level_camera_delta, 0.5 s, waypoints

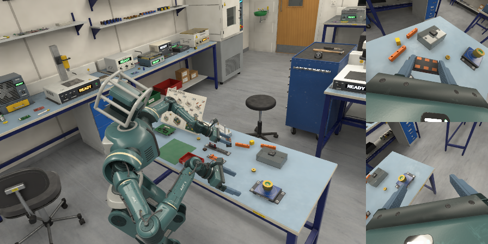R 133 812 841, 82 57 -1, -1 0 -100, 110. L 179 954 1377, 86 50 -8, -9 0 -100, 57. Base. Camera 1883, -6 50 87, 99 12 0

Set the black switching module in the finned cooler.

R500500500 L500500500500500500494 B517490635
